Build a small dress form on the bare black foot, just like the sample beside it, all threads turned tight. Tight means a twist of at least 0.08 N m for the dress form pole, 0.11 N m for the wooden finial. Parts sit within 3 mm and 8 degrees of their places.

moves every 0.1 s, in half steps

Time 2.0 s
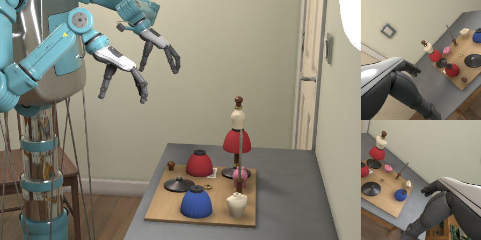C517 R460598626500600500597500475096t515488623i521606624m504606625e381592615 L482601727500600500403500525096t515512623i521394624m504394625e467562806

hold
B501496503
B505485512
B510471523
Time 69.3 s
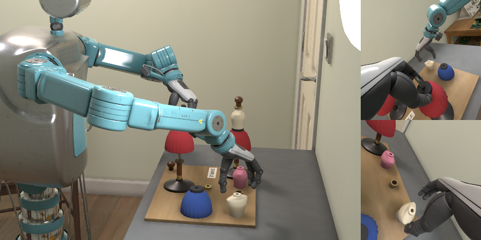C517 R538657614499600500591501542074t515502624i524591625m507591625e459589565 L499631663485596474416502555019t515477624i515431626m507455563e478607758

L500544500
L500538500
L501530502e495510507
L500520500
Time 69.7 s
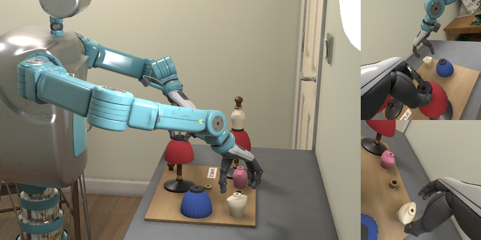C517 R538657614499600500591501542074t515502624i524591625m507591625e459590565 L499639663486595474416502555019t515477624i515431626m507455563e476611759

hold
hold
hold
R500510500 Lt500492498i501509498
R500522500502498499500 L500500500500498500500t501500500i500501500
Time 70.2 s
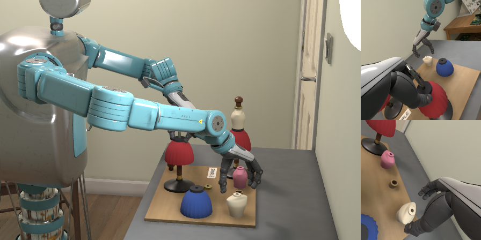C517 R538658614500600500591500542074t515502624i524591625m507591625e459590565 L499639663486596474416502555019t515477624i515431626m507455563e476611760

R501534502 Lt500501500i500499500
R501538502 L501498502500500500500t500501500i500498500
R498536501 L501488504t500501500i500498500
R499528498e504506505 L504474507t500502500i500497500
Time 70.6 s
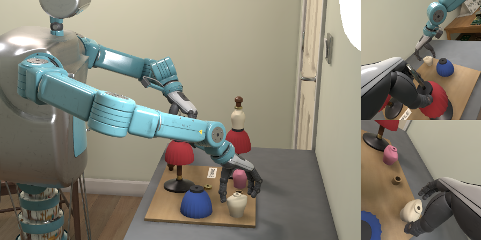C517 R538665614500600501590500543074t515502624i524591625m507591625e459593566 L500638663486595474416502554023t515479624i515429626m507455563e476611760

R500514500 L506460511t500508500i501491500m500501504
L507454515t500506500i501493500m500502507
L504456523502496499500m500501508
L497470531506488498500m500500506
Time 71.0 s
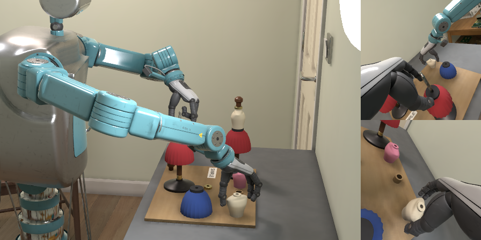C517 R538667614500600501590500543074t515502624i524591625m507591625e460593567 L501630666486596474415502553031t515485624i516421626m507457569e477606762

L490492545512478495500m500499504
L483516558516468494500m500500503
L478550570521462493500
L474578576522458495500
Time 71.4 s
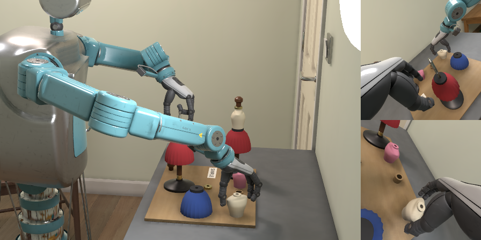C517 R538667614500600501590500543074t515502624i524591625m507591625e460593567 L498633678495598482406501535032t515486624i516421626m507457574e475606766

L476598572520460496500e478534521
L480604563519464497500
L484598552517470499500
R500502500 L488586541514478501500
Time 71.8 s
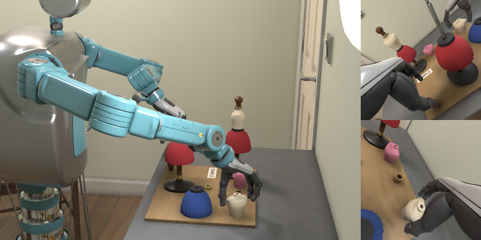C517 R538667614500600501590500543074t515502624i524591625m507591625e460593567 L494653692500600495400501509032t515486624i516421626m507457574e471614770

L492562528510484500500
L494540518507490499500
L496518508
L500506503
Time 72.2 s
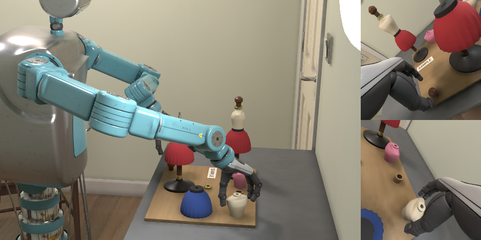C517 R538667614500600501590500543074t515502624i524591625m507591625e460593567 L493663697500600500400500501032t515486624i516421626m507457574e468619770

hold
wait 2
Lt500501501i500498500m500500501
Lt500506501i501492501m499499512
Lt500515501i504486501m498490532
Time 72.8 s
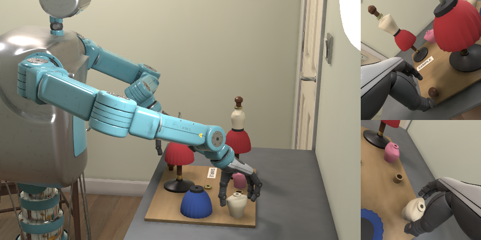C517 R538667614500600501590500543074t515502624i524591625m507591625e460593567 L493663697500600500400500501039t515490625i516415627m506457582e468619770

Lt500521499i505479499m499462546
Lt500520498i506482498m501441536
Li505489498m502456518
Lm501475502
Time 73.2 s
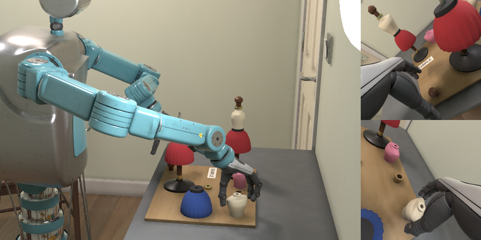C517 R538667614500600501590500543074t515502624i524591625m507591625e460593567 L493663697500600500400500501096t515512623i523395625m506403627e468619770

Lm500489499
hold
hold
hold
R500500500500498500500t500502500i500497500m500498500 Lt500494501i500505501m500501500
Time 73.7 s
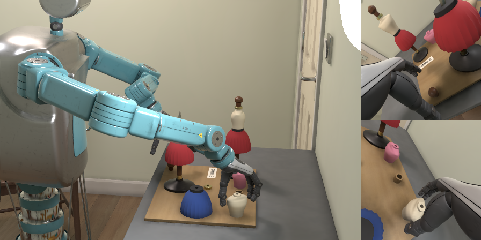C517 R538667614500600501590500543074t515502624i524591625m507591625e460593567 L493663697500600500400500501096t515512623i524394624m506394625e468619770

Rt500506500i500494500m500495500 Lt500488501i500511501m500507500
R499498498i500494500 Lt500484501i500514501m500512500
Rt500505500i500494500m500495500 Lt500487500i500512500m500512500
R500500500t500505500i500494500m500495500 Lt500487500i500511500m500512500
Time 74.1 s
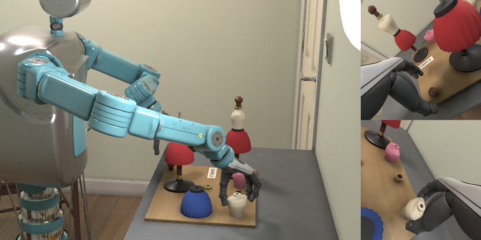C517 R538667614500600501590500544063t515508624i524585625m506586625e460593566 L493663697500600500400500501074t515496624i524409626m506405625e468619770

Rt500505500i500494500m500495500 Lt500487500i500511500m500512500
Rt500505500i500495500m500495500 Lt500486500i500512500m500512500
Rt500499500i499500500m500495500 Lt500489500i500512500m500512500
Rm500495500 Lt500498500i500505500m500511500
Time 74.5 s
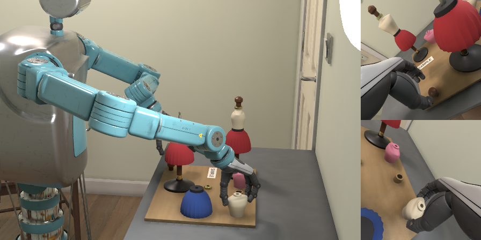C517 R538667614500600501590500544056t515510624i524581625m506581625e460593567 L493663697500600500400500501044t515481624i524424626m506421626e468619770

Rt500506500i499497500m500498499 Lt500498500i500504500m500505500
Rt500514499i500494500m500497499 Lt500501500m501500500
R500498500t501519498i500492499m500495498 Lt500496499i500504499m500501499
R498488501 Lt500499500i500501500m500503500
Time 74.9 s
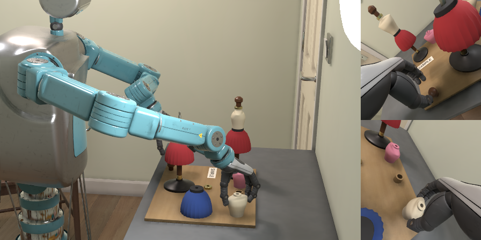C517 R538667614500600501590500544054t515512624i524580625m506580625e460593567 L493663697500600500400500501038t515480624i524428625m506425625e468619770

R497476503t501517498i499490499m500492498 Lt500497500i500502500m500502500
R490460510498494501500 Lt500492499i499504499m500504499
R482450522498486501500m500492499 Lt499500500i500499500m500501500
R469436538500478500500 Lt500502500
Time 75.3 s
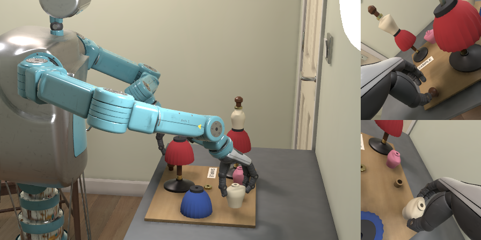C517 R536660617500600500588500548053t515512624i524580625m507580625e459590565 L493663697500600500400500501029t515474624i523431625m506429625e468619770

R458430550500470500500 Lm500499501
R452420561500464500500 L500500500500498500500
R447414565500460500500e499464498
R445412569500458500500e503464503
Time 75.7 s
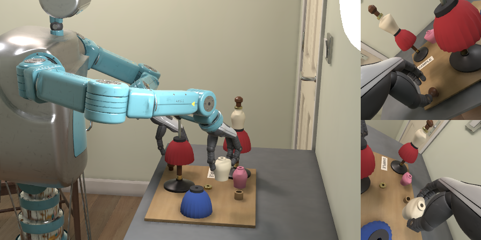C517 R527643628501600500574500568053t515512624i524580625m507580625e457584563 L493663697500600500400500500035t515478624i524428625m506428626e468619770

R445412569501458502500e506464508 Le503492500
R445410569501458502500
R445410569501460502500
R445412569501460502500
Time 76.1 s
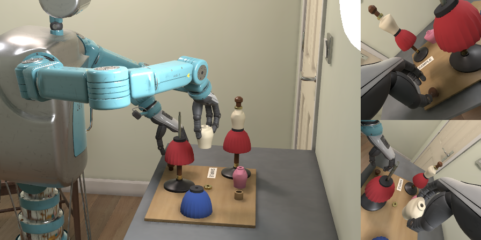C517 R515625643501600500551500586053t515512624i524580625m507580625e459577566 L493663697500600500400500500035t515478624i524428625m506428626e468618770

R445412569501460502500
R447414565500460500500e521464532
R450422559498464501500e521464535
R460436549498470501500e520472533
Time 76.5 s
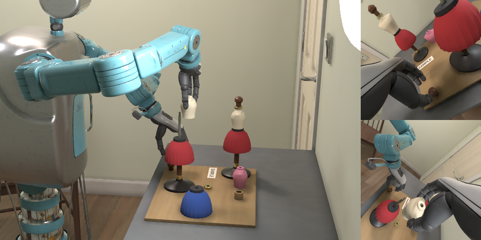C517 R504607656500600500524500597053t515512624i524580625m507580625e463570572 L493663697500600500400500500035t515478624i524428625m506428626e469618770

R469452538501476502500e516478528
R480482527501484502500
R488502517500490500500
R494520508
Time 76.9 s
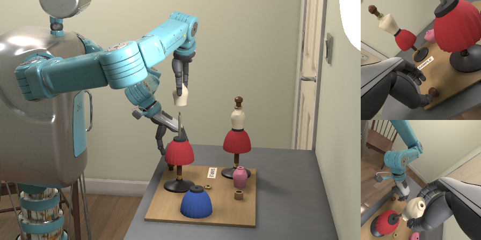C517 R499602662500600500511500599053t515512624i524580625m507580625e466567577 L493663697500600500400500500035t515478624i524428625m506428626e469618770

R497524503
R500518500501500502500
hold
hold
